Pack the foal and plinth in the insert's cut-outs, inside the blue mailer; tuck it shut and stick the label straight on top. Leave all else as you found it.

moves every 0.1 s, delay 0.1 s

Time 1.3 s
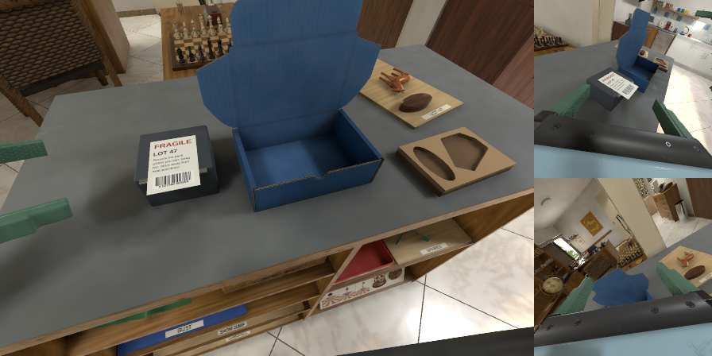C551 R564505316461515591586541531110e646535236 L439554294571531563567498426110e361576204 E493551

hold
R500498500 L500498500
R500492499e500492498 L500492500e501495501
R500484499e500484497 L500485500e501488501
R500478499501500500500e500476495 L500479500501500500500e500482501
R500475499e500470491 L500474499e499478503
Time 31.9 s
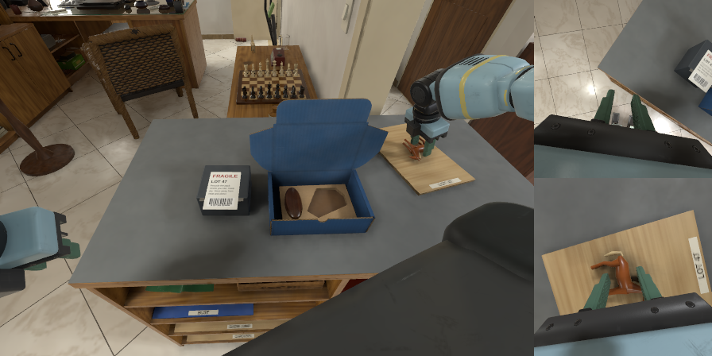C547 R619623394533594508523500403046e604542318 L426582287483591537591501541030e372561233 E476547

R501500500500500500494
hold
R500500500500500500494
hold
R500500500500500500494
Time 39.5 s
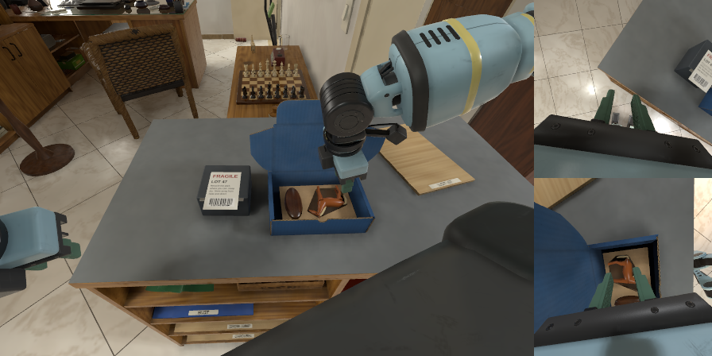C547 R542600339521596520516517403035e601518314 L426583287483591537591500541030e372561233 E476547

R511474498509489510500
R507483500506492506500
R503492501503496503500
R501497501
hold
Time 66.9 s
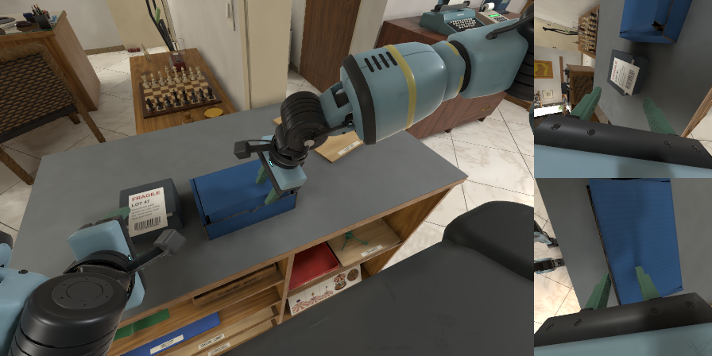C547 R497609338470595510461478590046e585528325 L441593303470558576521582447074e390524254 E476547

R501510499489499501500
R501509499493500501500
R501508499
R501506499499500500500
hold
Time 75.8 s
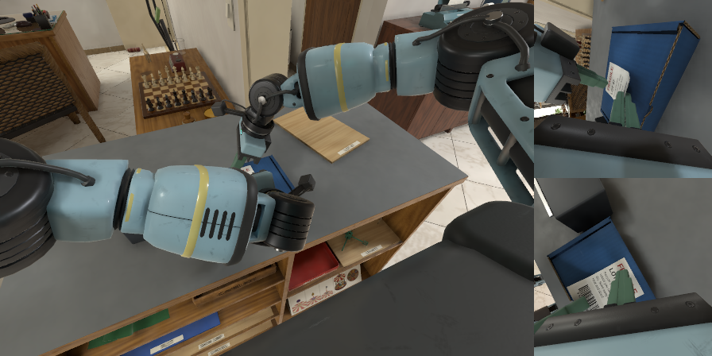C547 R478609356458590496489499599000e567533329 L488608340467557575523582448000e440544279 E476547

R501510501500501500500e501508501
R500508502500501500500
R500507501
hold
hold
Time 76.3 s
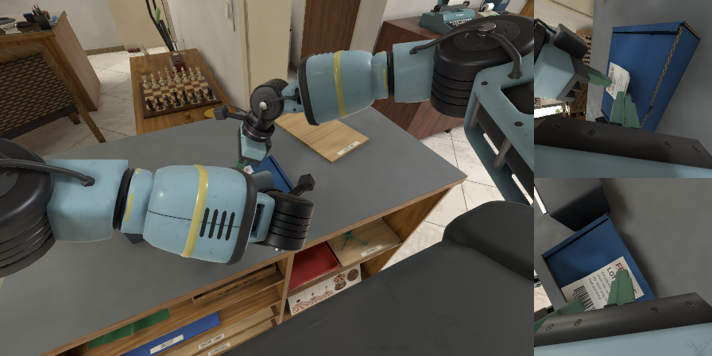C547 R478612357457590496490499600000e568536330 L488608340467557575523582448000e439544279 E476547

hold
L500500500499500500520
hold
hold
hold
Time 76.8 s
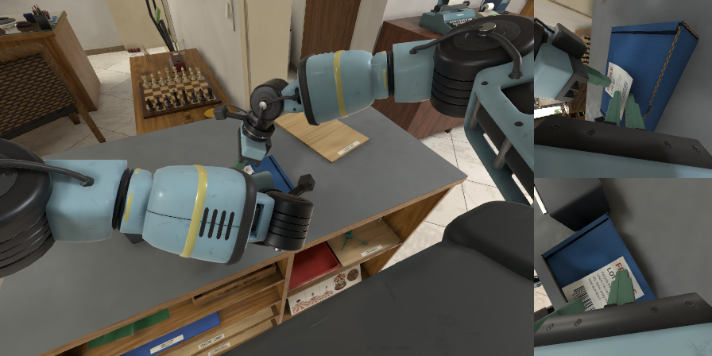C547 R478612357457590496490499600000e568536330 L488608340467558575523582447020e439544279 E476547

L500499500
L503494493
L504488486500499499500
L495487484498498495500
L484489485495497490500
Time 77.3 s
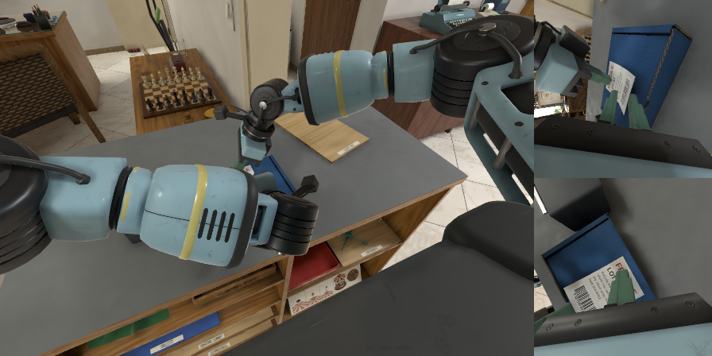C547 R478612357457590496490499600000e568536330 L489606336467558575524582448020e439542279 E476547

R501500499 L476491486493497486500
R502495496 L472493488492497484500
R507494483 L471493489491496484500
R513497471 L472493488491496484500
R510505478 L473493487492496484500
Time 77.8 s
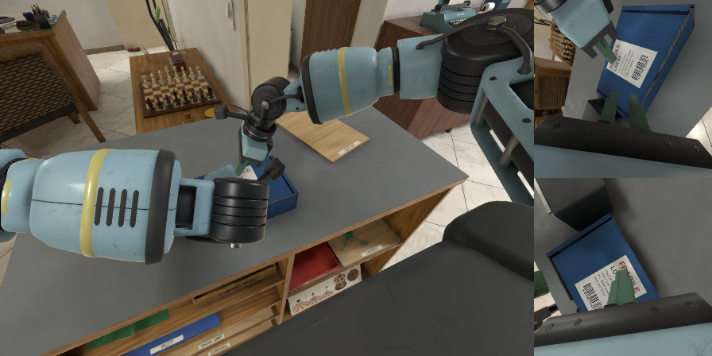C547 R480610353458591496490499600000e570534328 L477601328480573565546566440020e417539273 E476547

R503509493 L472493488492496484500
R500508500 L471493489492496483500
L472493489492496483500e460501471
R500499499 L472492488492496484500
R502494495 L472491488492497484500
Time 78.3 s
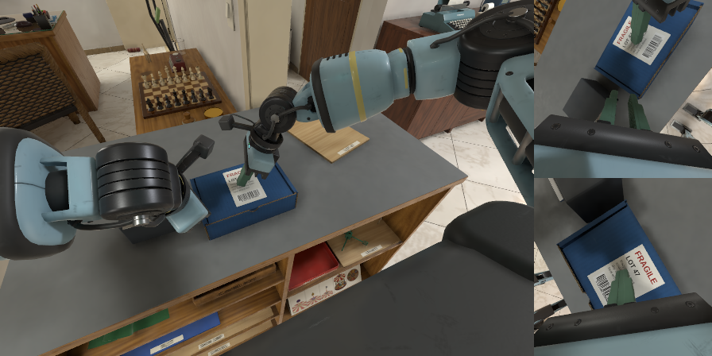C547 R483612348458591497490499600000e573532328 L460596321503586551569535437020e388541256 E476547

R507494483 L473491488491497484500
R512499472e516492495 L473491488491496484500
R509505479 L475492490493496486500
R503508493 L479493492494497488500
R500509500 L488498495496499493500
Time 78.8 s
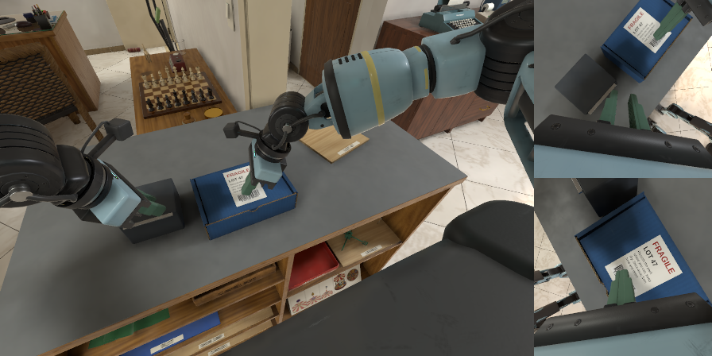C547 R486611340457590497490499600000e577530327 L446592316523589540578507438020e376544242 E476547

hold
L500500501500500500500
L500500501
hold
hold
R501491501500500500540 L500500501500500500540
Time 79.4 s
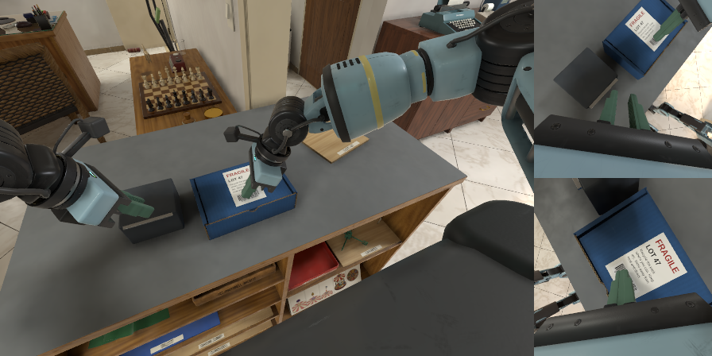C547 R486613340458590496490499600000e577530327 L443591314529588537579500439020e374545238 E476547

R503479502500501500540
R514474508500502501540 L500500500
R527478513500503501538
R538483519500504501500
R543487522500504501500e540507486
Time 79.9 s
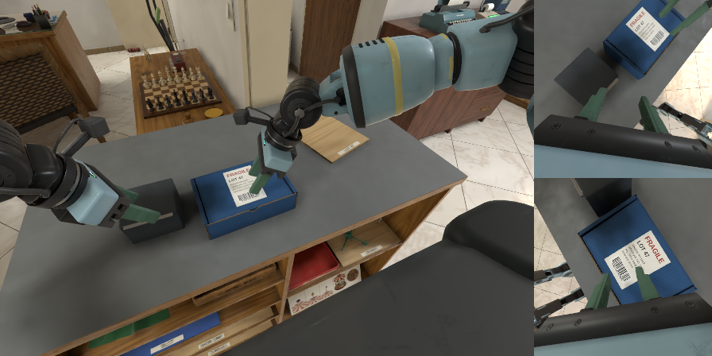C547 R494602344456590498494499600058e590527323 L443591314529588537579500439060e374545238 E476547

R544489522499504502500e540512485
R545489522499505502500
R544487522500505501500
R543489522500505501500
R535491518500504501500
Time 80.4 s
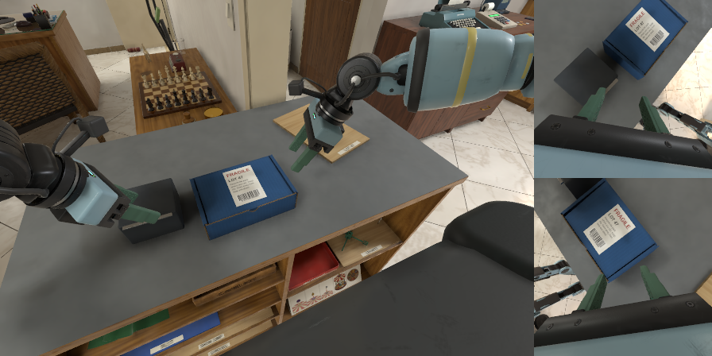C547 R519595356454589502503500600060e609531313 L444590314529588537579500439060e374545238 E476547

R525494513500503500500
R512497506 L500500500
R504500502
R500501500500500500500
R500500500
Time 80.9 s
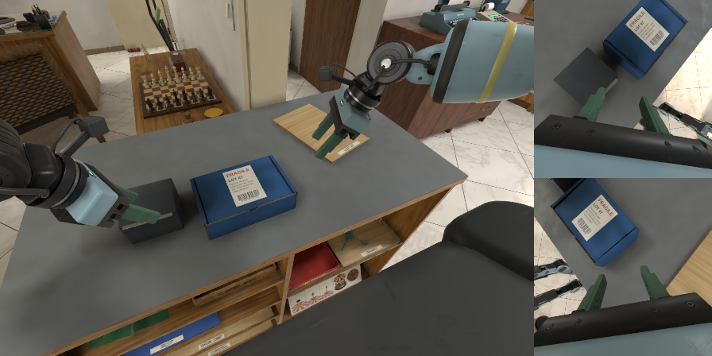C547 R528593360453588503506500600060e613532310 L444590314529588537579500439060e374545238 E476547

R500500500
hold
hold
hold
hold
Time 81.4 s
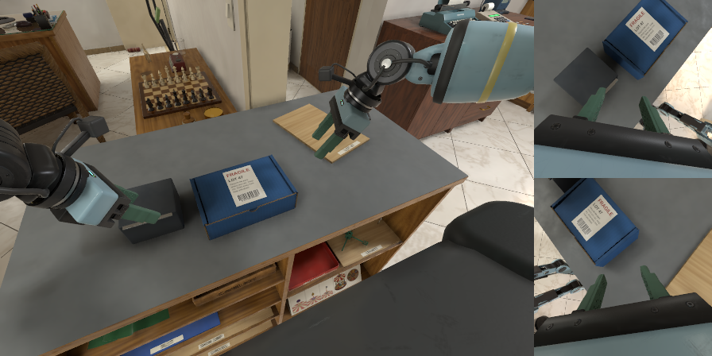C547 R528593360453588503506500600060e613532310 L444590314529588537579500439060e374545238 E476547

hold
hold
hold
hold
hold
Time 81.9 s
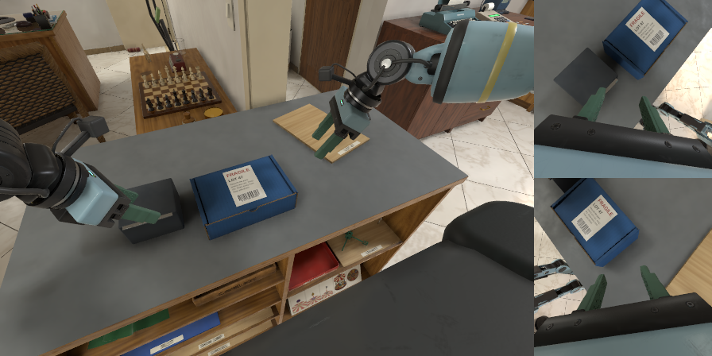C547 R528593360453588503506500600060e613532310 L444590314529588537579500439060e374545238 E476547

done
